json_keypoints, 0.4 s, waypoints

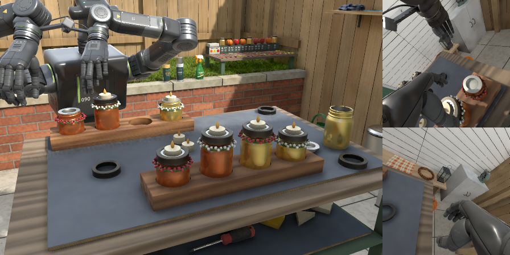R 490 -309 1068, 1 -1 -100, 73 -68 1, 48, tips 15 15 125, 21 78 126, 4 79 126, -12 79 122, -28 82 109. L 379 -105 1043, 1 -1 -100, -82 57 -2, 85, tips 15 3 124, 24 -97 126, 6 -97 126, -10 -40 66, -21 -39 59. Base. Camera 1361 -455 1290, -75 56 -36, 60 80 0
{"right": {"points": [489.1, -308.1, 1187.8, 465.1, -286.1, 1067.4, 515.2, -332.4, 1068.3], "thumb": [14.9, 15.2, 124.6], "index": [21.3, 78.3, 125.5], "middle": [3.8, 78.6, 125.5], "ring": [-12.1, 79.4, 121.9], "little": [-27.7, 82.1, 109.2]}, "left": {"points": [377.6, -103.2, 1163.2, 336.4, -74.6, 1042.2, 422.5, -134.4, 1044.2], "thumb": [15.0, 3.1, 124.4], "index": [23.9, -96.7, 125.9], "middle": [6.4, -96.8, 125.8], "ring": [-9.9, -40.2, 65.8], "little": [-21.1, -39.1, 59.4]}, "base": [0.0, 0.0, 0.000]}

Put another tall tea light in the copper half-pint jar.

{"right": {"points": [535.9, -182.6, 1146.1, 506.2, -169.7, 1025.6, 569.2, -195.7, 1026.6], "thumb": [14.9, 15.3, 124.3], "index": [21.3, 78.2, 125.6], "middle": [3.8, 78.7, 125.1], "ring": [-12.1, 79.2, 121.9], "little": [-27.6, 80.8, 109.2]}, "left": {"points": [412.5, 42.1, 1148.6, 364.2, 56.4, 1027.8, 464.4, 26.8, 1029.4], "thumb": [15.1, 3.0, 124.4], "middle": [6.3, -97.2, 125.7], "ring": [-9.9, -40.4, 65.7], "little": [-20.9, -39.1, 59.5]}, "base": [0.1, 0.2, 0.000]}
